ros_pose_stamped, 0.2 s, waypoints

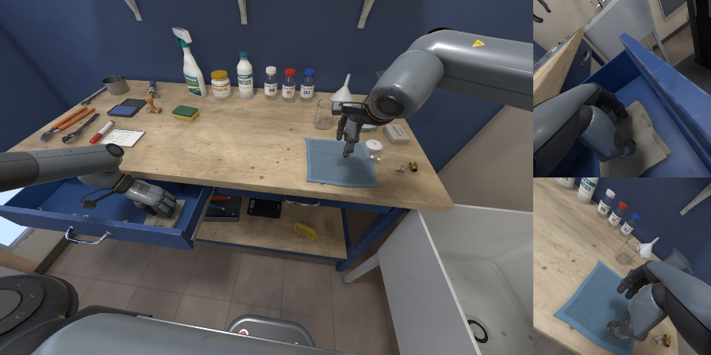R 559 -139 293, 0 -1 -100, 100 1 0, 50, tips 17 13 124, 26 79 125, 6 80 125, -16 80 121. L 422 422 34, -1 -3 -100, -9 100 -3, 36, tips 17 -20 123, 26 -73 125, 6 -73 124, -15 -74 121. Camera 128 11 625, 65 9 -76, 14 -99 0
right_pose: {position: {x: 0.5588, y: -0.1390, z: 0.2930}, orientation: {x: 0.704, y: 0.710, z: -0.003, w: 0.001}}
right_gripper: {position: 0.0495}
right_thumb: {thumb_x: 0.0166, thumb_y: 0.0133, thumb_z: 0.1238}
right_index: {index_x: 0.0265, index_y: 0.0792, index_z: 0.1247}
right_middle: {middle_x: 0.0056, middle_y: 0.0795, middle_z: 0.1245}
right_ring: {ring_x: -0.0156, ring_y: 0.0801, ring_z: 0.1211}
left_pose: {position: {x: 0.4221, y: 0.4218, z: 0.0339}, orientation: {x: 0.043, y: -0.999, z: 0.015, w: 0.004}}
left_gripper: {position: 0.0365}
left_thumb: {thumb_x: 0.0168, thumb_y: -0.0203, thumb_z: 0.1234}
left_index: {index_x: 0.0259, index_y: -0.0732, index_z: 0.1245}
left_middle: {middle_x: 0.0056, middle_y: -0.0735, middle_z: 0.1243}
left_ring: {ring_x: -0.0150, ring_y: -0.0737, ring_z: 0.1209}

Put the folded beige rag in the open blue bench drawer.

right_pose: {position: {x: 0.5586, y: -0.1389, z: 0.2931}, orientation: {x: 0.704, y: 0.710, z: -0.003, w: 0.001}}
right_thumb: {thumb_x: 0.0162, thumb_y: 0.0136, thumb_z: 0.1236}
right_index: {index_x: 0.0269, index_y: 0.0793, index_z: 0.1247}
right_middle: {middle_x: 0.0056, middle_y: 0.0796, middle_z: 0.1245}
right_ring: {ring_x: -0.0159, ring_y: 0.0804, ring_z: 0.1211}
left_pose: {position: {x: 0.4221, y: 0.4198, z: 0.0337}, orientation: {x: 0.025, y: -1.000, z: 0.015, w: 0.004}}
left_gripper: {position: 0.0367}
left_thumb: {thumb_x: 0.0169, thumb_y: -0.0198, thumb_z: 0.1234}
left_index: {index_x: 0.0259, index_y: -0.0733, index_z: 0.1244}
left_middle: {middle_x: 0.0056, middle_y: -0.0737, middle_z: 0.1244}
left_ring: {ring_x: -0.0152, ring_y: -0.0742, ring_z: 0.1209}
